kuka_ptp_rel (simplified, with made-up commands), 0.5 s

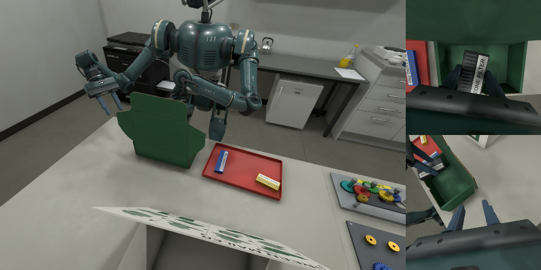R joints 39 29 -7 99 68 -102 -34, 525 -215 975, 29 58 -76, 89 -46 -1, 40. L joints 61 16 -59 98 49 -104 50, 497 31 921, 28 -6 -96, -23 -97 -1, 54. Torso joints 369. Base. Camera 1040 290 1387, -75 -19 -63, -29 95 6

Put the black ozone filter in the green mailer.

R: PTP_REL {A1 17.16, A2 1.58, A3 -12.05, A4 -25.96, A5 14.02, A6 -2.01, A7 -23.83}
L: PTP_REL {A1 -2.14, A2 -10.72, A3 -5.84, A4 -12.62, A5 -8.70, A6 4.03, A7 12.14}
L: GRIP(44.1)
